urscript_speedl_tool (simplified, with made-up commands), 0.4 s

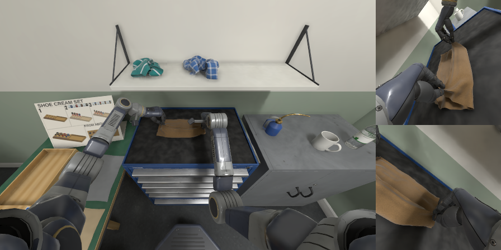R 90 536 509, -4 98 17, -3 -17 98, 0, tips 14 38 125, 20 50 126, 4 50 126, -13 47 122, -27 49 110. L -152 536 538, 25 96 16, -90 29 -33, 0, tips 14 -40 125, 23 -50 126, 5 -46 125, -13 -47 122, -28 -49 109. Base. Head 0 46. Camera 1549, 0 72 70, 100 0 0

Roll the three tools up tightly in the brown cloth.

right: speedl(in_tool([-0.001, 0.040, 0.020, 0.02, 0.00, 0.00]), a=5)
right: rq_move(255)
right: set_thumb([0.000, 0.000, 0.000])
right: set_index([0.000, 0.000, 0.000])
right: set_middle([0.000, 0.000, 0.000])
right: set_ring([0.000, 0.000, 0.000])
right: set_little([0.000, 0.000, 0.000])
left: speedl(in_tool([-0.023, -0.005, 0.013, -0.03, -0.07, -0.24]), a=5)
left: rq_move(255)
left: set_thumb([0.000, 0.000, 0.000])
left: set_index([0.000, 0.000, 0.000])
left: set_middle([0.000, 0.000, 0.000])
left: set_ring([0.000, 0.000, 0.000])
left: set_little([0.000, 0.000, 0.000])
set_base([0.000, 0.000, 0.000])
set_head([0.00, 0.00])
